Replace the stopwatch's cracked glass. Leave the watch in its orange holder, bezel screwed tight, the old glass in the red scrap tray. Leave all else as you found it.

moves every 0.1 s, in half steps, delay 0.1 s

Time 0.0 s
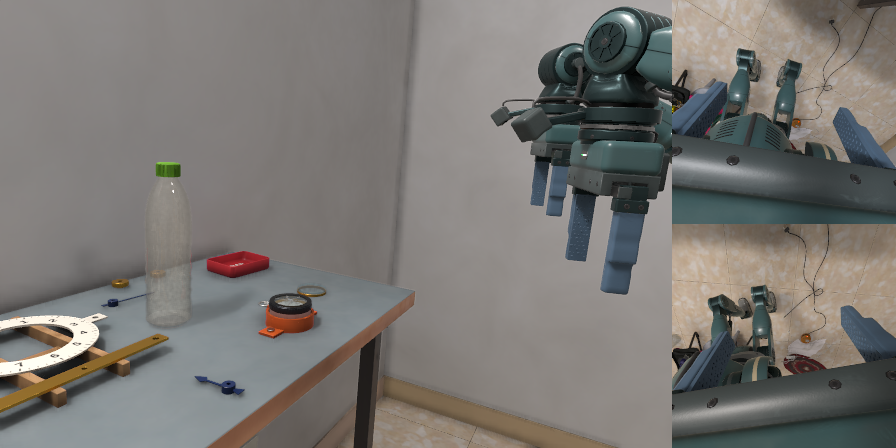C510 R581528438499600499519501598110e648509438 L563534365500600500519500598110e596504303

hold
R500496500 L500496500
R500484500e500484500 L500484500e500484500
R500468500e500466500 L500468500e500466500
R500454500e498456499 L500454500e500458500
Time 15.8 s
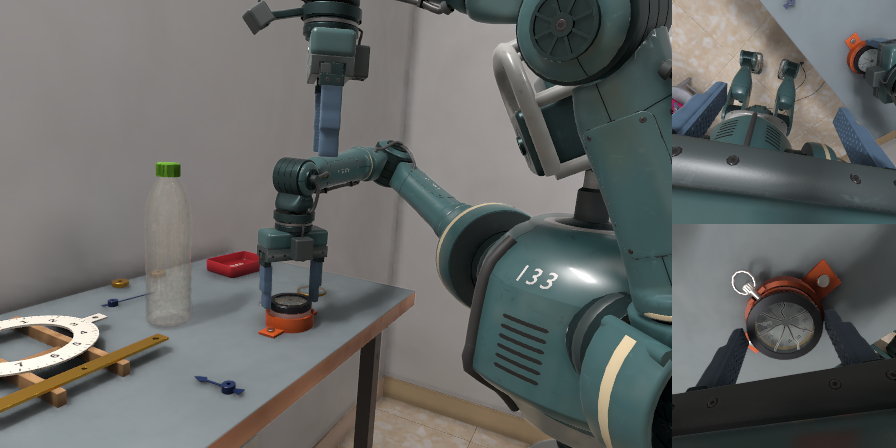C510 R481576446500600500591500542079e526516506 L493509393500600500490500599110e543479343

R500500500499604502500e505488496
R500500500499604502500
R500500500500604500500
R500500500500604500500
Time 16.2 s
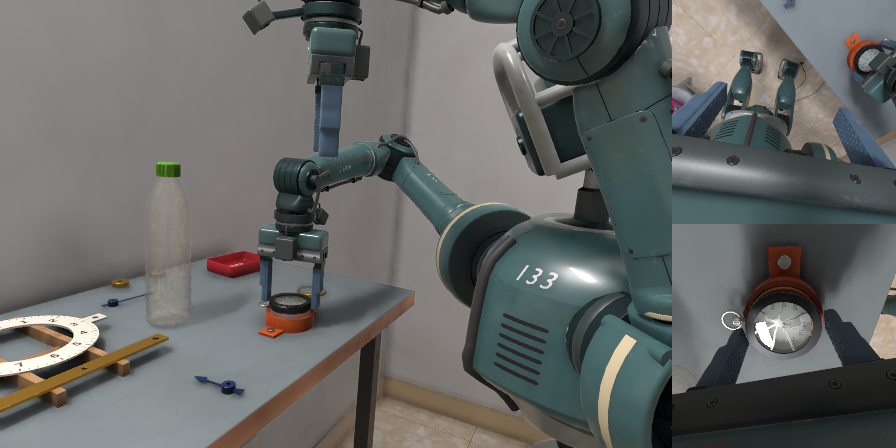C510 R481576446500600500594500465079e527513505 L493509393500600500490500599110e543479343

R500500500499604502500e506486494
R500500500499604502500
R500500500500604500500
R500500500500604500500
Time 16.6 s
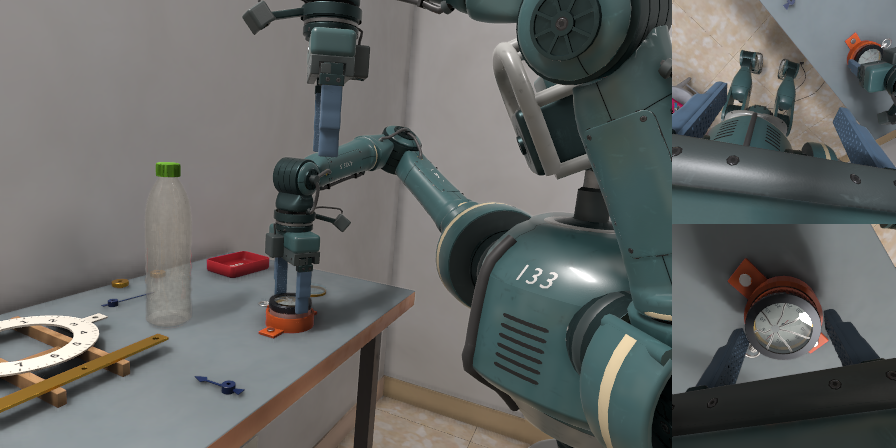C510 R481576446500600500540500408079e528509503 L493509393500600500490500599110e543479343

R500500500499602502500e508480489
R500500500499602502500
R500500500500604500500
R500498500500604500500e509474480
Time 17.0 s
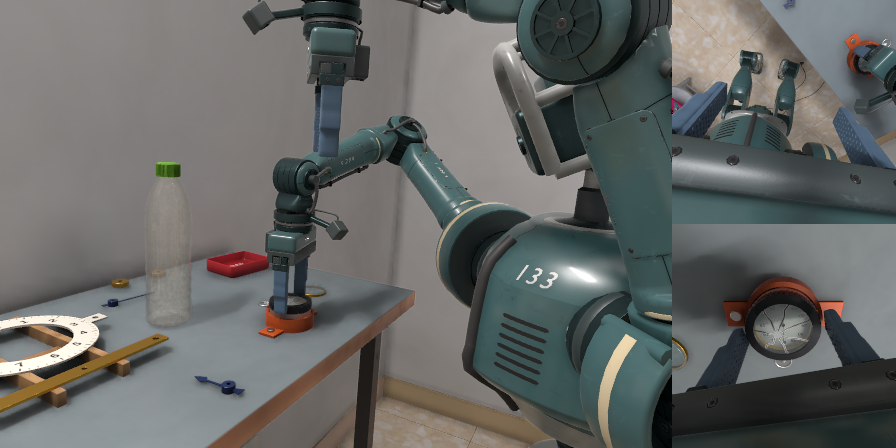C510 R481576446500600500463500407079e530503500 L493509393500600500490500599110e543479343

R500498500502604501500e505490491
R500500500502604501500e502496496
R500502500499604502500e500500500
R500500500499604502500e505492496
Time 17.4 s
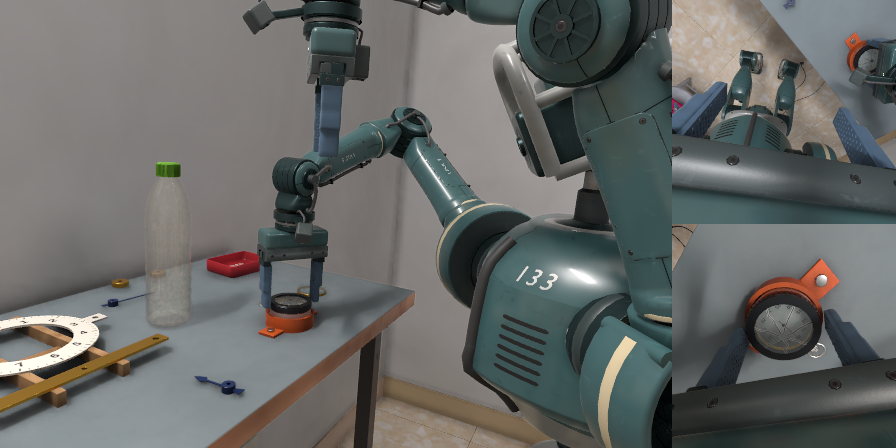C510 R481576446500600500408500461079e531500497 L493509393500600500490500599110e543480343

R500500500500604500500
R500500500500594500500
R500500500499574502500
R500500500499548502500e505488491
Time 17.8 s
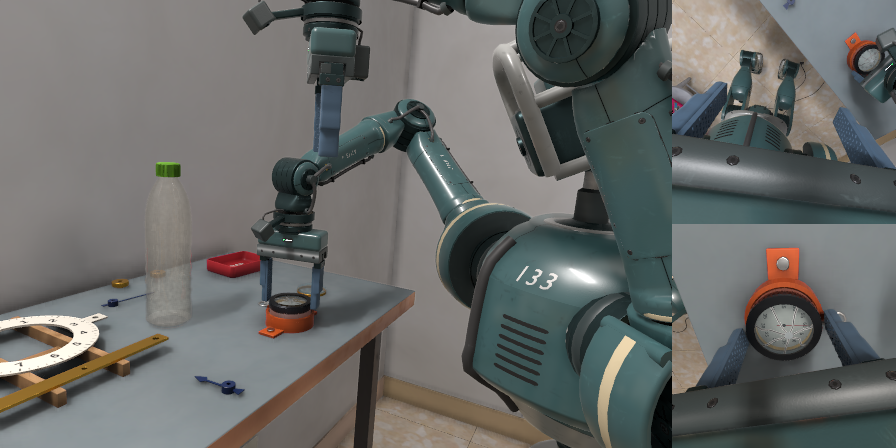C510 R481576446500600500407500536079e533496493 L493509393500600500490500599110e543479343

R500500500500520500500
R500500500
hold
R500500500500500500460
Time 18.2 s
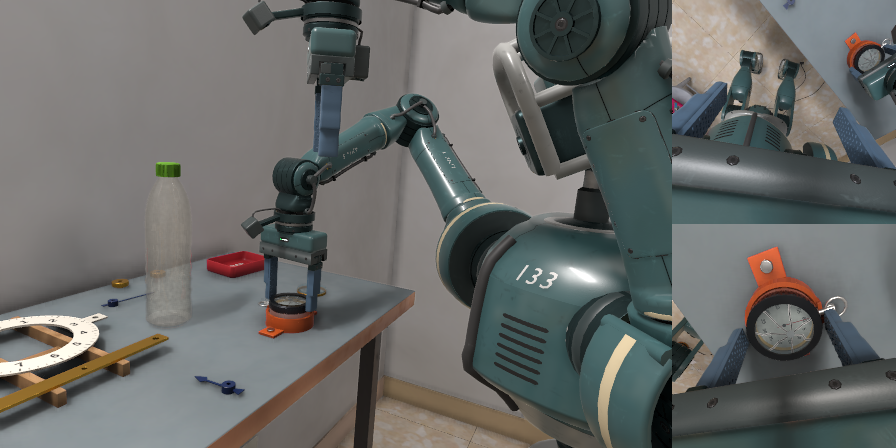C510 R481576446500600500417500555079e534494492 L493509393500600500490500599110e543479343

R500500500500500500460
R500500500500500500460
R500500500500500500490
R500500500500500500490
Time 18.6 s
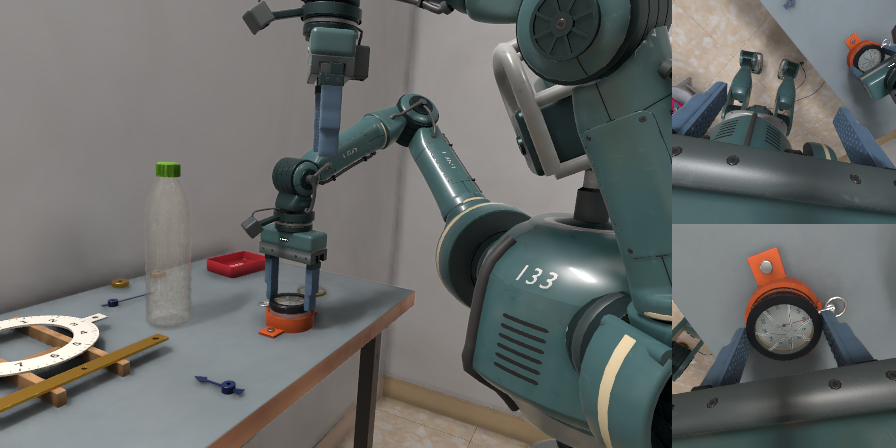C510 R481576446500600500417500555072e534494492 L493509393500600500490500599110e543479343

R500500500500500500490
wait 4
R500500500500474500500
R500502500500448500500
R500502500500424500500
R500504500501406498500e488532526
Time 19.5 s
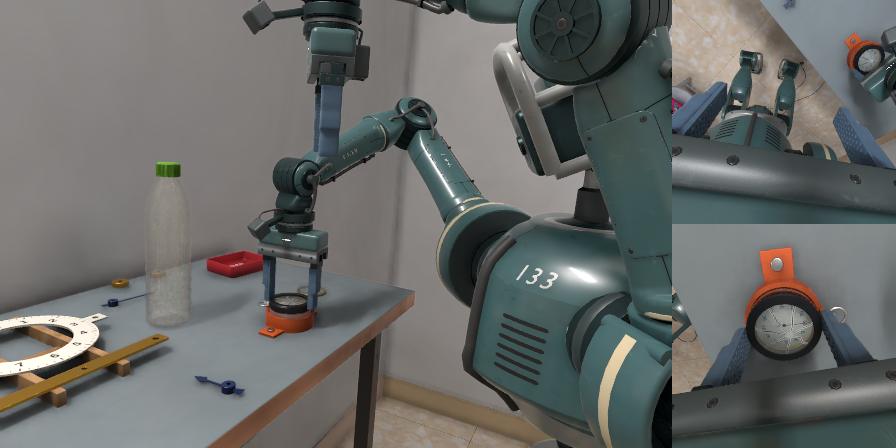C510 R481576446500600500405500531072e533496494 L493509393500600500490500599110e543479343

R500504500501398498500
R500504500501396498500
R500504500501396498500e487530520
R500504500501396498500
